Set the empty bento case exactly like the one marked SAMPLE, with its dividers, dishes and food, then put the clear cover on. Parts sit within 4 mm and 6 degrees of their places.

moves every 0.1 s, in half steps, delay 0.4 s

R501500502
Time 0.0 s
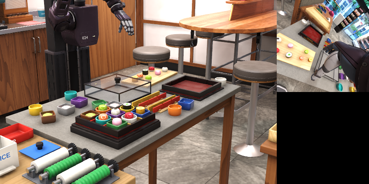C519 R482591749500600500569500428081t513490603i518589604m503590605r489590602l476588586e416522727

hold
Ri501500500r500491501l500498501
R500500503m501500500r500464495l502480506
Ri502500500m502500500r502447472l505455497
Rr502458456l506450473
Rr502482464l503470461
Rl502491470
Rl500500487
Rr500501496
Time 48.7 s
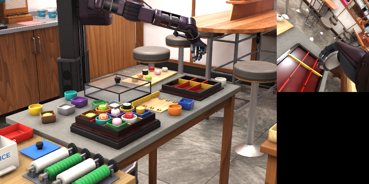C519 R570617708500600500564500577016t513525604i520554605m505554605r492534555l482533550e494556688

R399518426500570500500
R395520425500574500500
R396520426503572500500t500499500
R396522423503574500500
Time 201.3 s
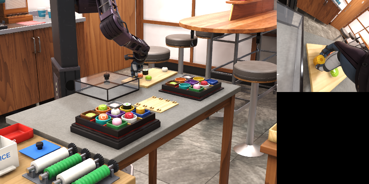C519 R494647729500600500477500597030t513517605i520560605m506559606r492534556l483533550e471570659

R500492503
R500476503r499501498l500501499
R507452499500504500500
R523430496500510500500e516452476
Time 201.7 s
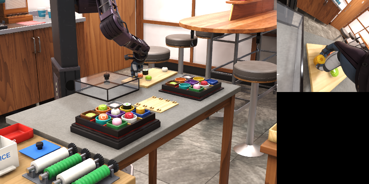C519 R494647729500600500477500597029t513519605i520561605m506560605r492534553l482533548e471570659

R555430487500524500500e519450479
R592454478500540500500
R623478470500552500500
R636492467500558500500
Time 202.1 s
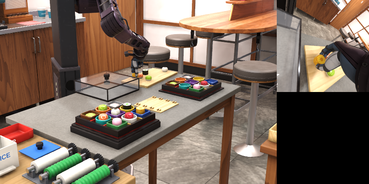C519 R495640728500600500478500598028t512519605i520560605m506560605r491535551l482534547e472567658

R637498466500560500500
R636500467499560498500
R636500467499560498500
R634500468499558498500
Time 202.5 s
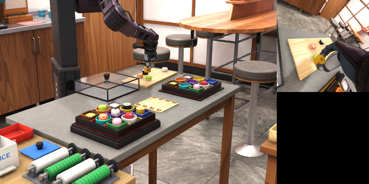C519 R514632723500600500506500600028t512519605i520560605m506560605r491535551l482534547e476560655

R634500468500558497500
R637500466500560497500
R634500465499560498500
R633500467499560498500t501505499
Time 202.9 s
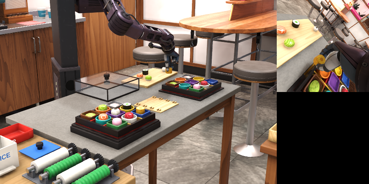C519 R541632716500600500545500589028t512519605i520560605m506560605r491535551l482534547e480565659

R624502472499554498500
R608504475499548498500
R579506481497536500500
R552510489497524500500
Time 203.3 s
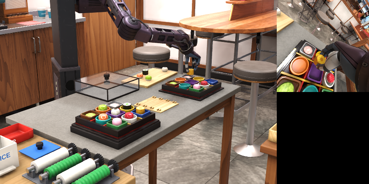C519 R567632709500600500576500565028t512519605i520560605m506560605r491535551l482534547e489572669

R526510496
R510506499499504498500
hold
hold
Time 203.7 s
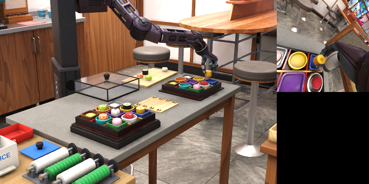C519 R587633704499600501592500539028t513519604i520560605m506560605r491535551l482534547e501575681

R497498503499500498500
hold
hold
hold
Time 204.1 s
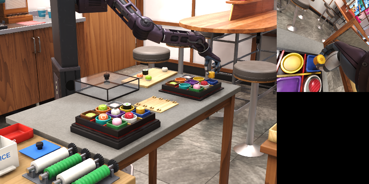C519 R590634704500600500593500536028t513519604i520560605m506560605r491535551l482534547e504575685

hold
hold
R496498501
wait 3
R498508501
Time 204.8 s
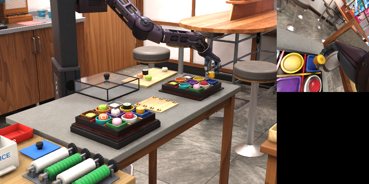C519 R589634704500600500593500536028t513519604i520560605m506560605r491535551l482534547e504575685

R497520500
R496530501
R497532503
R497524503
R498514501
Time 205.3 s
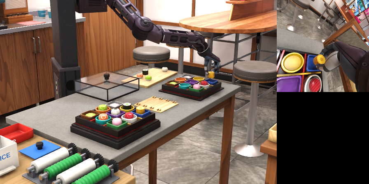C519 R589634704500600500593500536028t513519604i520560605m506560605r491535551l482534547e504576685

R498506501
hold
hold
hold
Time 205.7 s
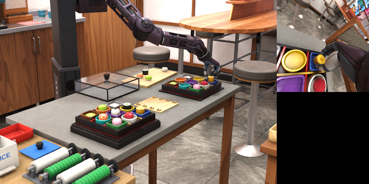C519 R589640704500600500593500536028t513519604i520560605m506560605r491535551l482534547e505577688

Rt500502500i500499500m500499500
Rt500499500i500499500m500499500
Rt500498500i500502500m500502500
Rt500496500i500505500m500504500
Rm500504500
Rt500497500i500502500m500503500r500500501l500500501
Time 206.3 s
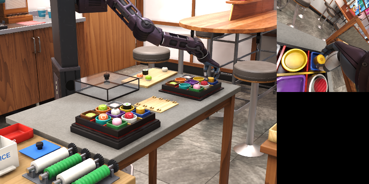C519 R589641704500600500593500536029t513519605i520560605m506560605r491535551l482534547e505577689

Rr500500502l500499502
hold
R496490501r500500502l500499502
R494476502
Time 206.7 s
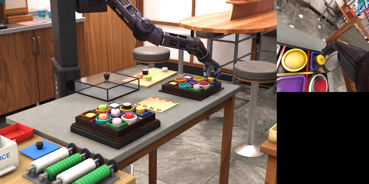C519 R589641704500600500593500536036t513515605i520565605m506564605r491535551l482534547e505577689

R478466511500492500500r500500502
R447462525500480500500l501500501
R415468539500468500500
R389480549500460500500r500499501
R377492557501454502500
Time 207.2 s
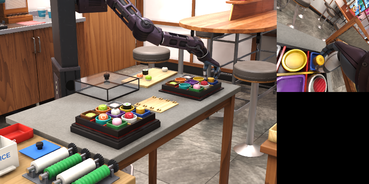C519 R589639704500600500593500536038t513514605i520565605m506565605r491534554l482533549e504577687

R374498559501452502500
R377500559501452502500
R377500559501452502500
R375500558501452502500
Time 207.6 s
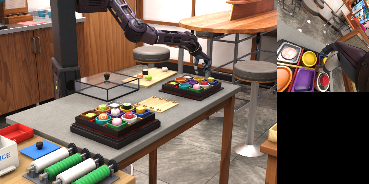C519 R575634710501600499585500553038t513514605i520565605m506565605r491534555l482533550e494576676

R374502559501452502500
R375502558501454502500
R377500559498454501500
R377502559498452501500
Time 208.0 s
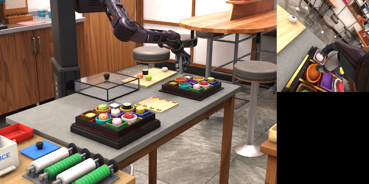C519 R551633721501600500564500577038t513514605i520565605m506565605r491533556l482533550e484573667

R380504557501452502500
R389510552501456502500
R409520545501466502500
R437528531501476502500
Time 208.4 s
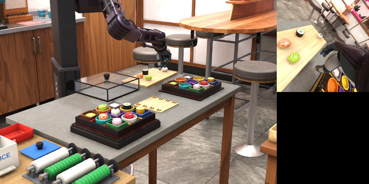C519 R526633732501600500537500593038t513514605i520565605m506565605r491533556l482533550e478571662

R466530519
R488524508500494500500
hold
hold
